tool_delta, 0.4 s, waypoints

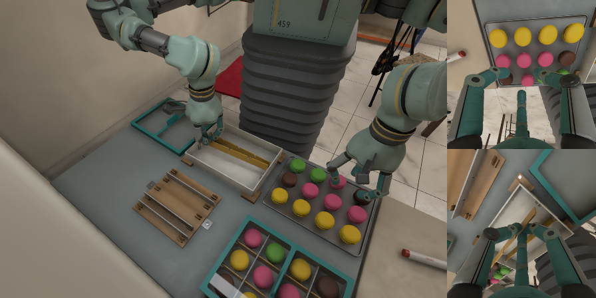R -56 465 446, 0 100 -1, 43 1 90, 0, tips 0 -8 146, 6 5 146, -6 5 146. L 279 433 278, 0 100 0, -99 0 15, 47, tips 0 32 147, 27 -16 147, -28 -16 147. Base. Camera 553, -2 75 66, 100 2 0

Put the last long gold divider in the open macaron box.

R505504516499500499500t500514492i487489491m513489490 L501500500500500500501t500501500i501500500m500500500 B500500500
